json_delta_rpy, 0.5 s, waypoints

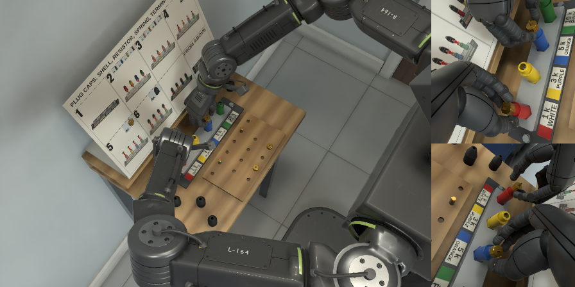R 533 -31 84, -4 -20 -98, 21 96 -21, 17, tips 12 25 105, 20 55 106, 6 54 106, -8 35 53, -18 33 48. L 530 92 83, -17 12 -98, -77 60 21, 17, tips 12 -24 105, 20 -54 106, 5 -54 106, -8 -35 54, -18 -34 48. Base. Camera 187 399 1189, 24 -32 -92, -83 -56 -2

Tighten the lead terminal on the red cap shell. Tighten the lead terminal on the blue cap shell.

{"right": {"position": {"x": -0.8, "y": 1.5, "z": 0.0}, "rotation": {"roll": 1.2, "pitch": 0.1, "yaw": 59.9}, "thumb": {"thumb_x": 0.1, "thumb_y": 0.7, "thumb_z": 0.0}, "index": {"index_x": 0.0, "index_y": -0.4, "index_z": 0.0}, "middle": {"middle_x": 0.0, "middle_y": -0.3, "middle_z": 0.0}, "ring": {"ring_x": -0.4, "ring_y": -1.0, "ring_z": 1.6}, "little": {"little_x": -0.1, "little_y": 0.0, "little_z": 1.7}}, "left": {"position": {"x": 0.9, "y": -0.7, "z": -0.1}, "rotation": {"roll": -0.4, "pitch": -0.6, "yaw": 59.7}, "thumb": {"thumb_x": -0.3, "thumb_y": 0.1, "thumb_z": 0.0}, "index": {"index_x": -0.1, "index_y": 0.1, "index_z": 0.0}, "middle": {"middle_x": 0.0, "middle_y": 0.3, "middle_z": 0.0}, "ring": {"ring_x": 0.0, "ring_y": 1.0, "ring_z": 1.6}, "little": {"little_x": 0.9, "little_y": 0.0, "little_z": 1.7}}}
